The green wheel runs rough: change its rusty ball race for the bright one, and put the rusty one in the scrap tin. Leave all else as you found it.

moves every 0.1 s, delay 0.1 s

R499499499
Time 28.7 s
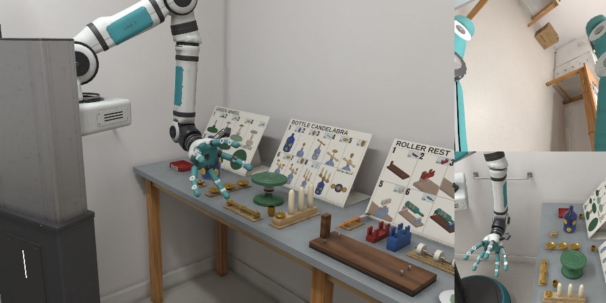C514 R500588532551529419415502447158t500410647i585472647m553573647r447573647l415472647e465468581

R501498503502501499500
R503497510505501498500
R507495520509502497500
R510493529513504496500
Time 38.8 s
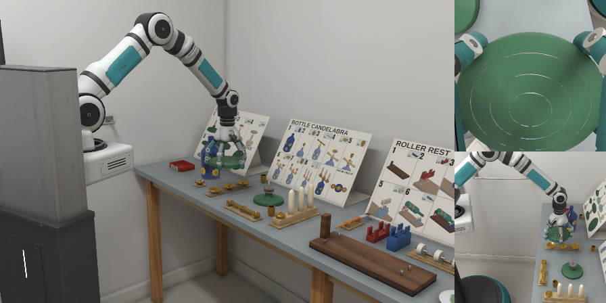C514 R501615653500600500423500564132t500425647i571477647m544559647r457559647l430477647e443489597

R449498523
R450497524
R452497527
R454497531
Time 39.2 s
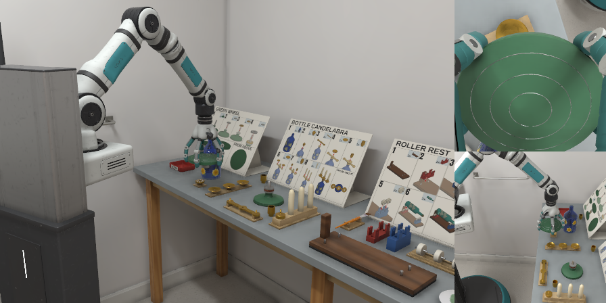C514 R478615663500600500423500564132t500425647i571477647m544559647r457559647l430477647e432485601

R457498535
R460498538
R463498540
R466499541
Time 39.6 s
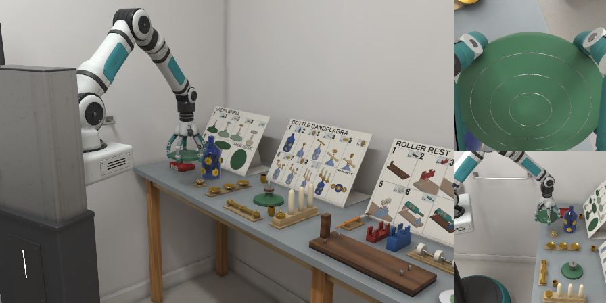C514 R460615678500600500423500564132t500425647i571477647m544559647r457559647l430477647e424487608

R471506539
R476518533
R483531525
R489541516
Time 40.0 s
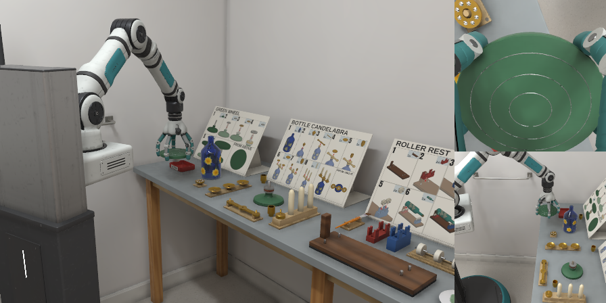C514 R445621696500600499423500564132t500425647i571477647m544559647r457559647l430477647e419498620

R494541508m473466497l542516496
R498533502
R501521499
R501513498
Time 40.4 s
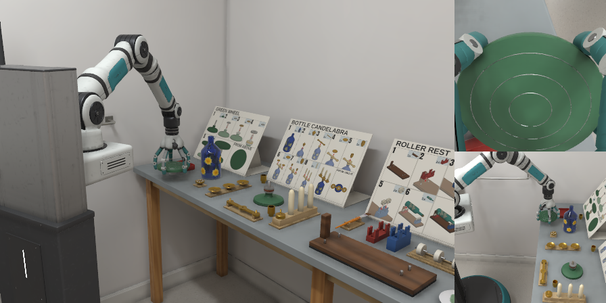C514 R443636700500600499423500564132t500425647i571477647m544560647r457559647l430477647e419507626

R501508499t500513501i478508501m486483501r513483501l522508501
R500504498t500499500i500500501m500500501r500500501l500500501
Ri501500500m501500500r500501500l499500500
Rm501500500
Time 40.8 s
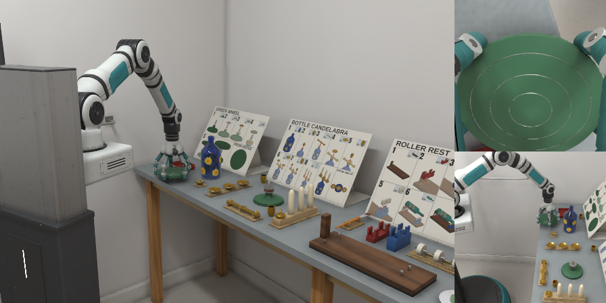C514 R443641700500600500423500563134t500424647i572477647m544560647r456560647l429477647e420510627

Rt500499500i500499500r500499500
Rm500500501r500500501l499500500
Rt500495500i504499500m502503500r498503500l496498500
Rt500494500i507498500m504506500r496506500l492497500
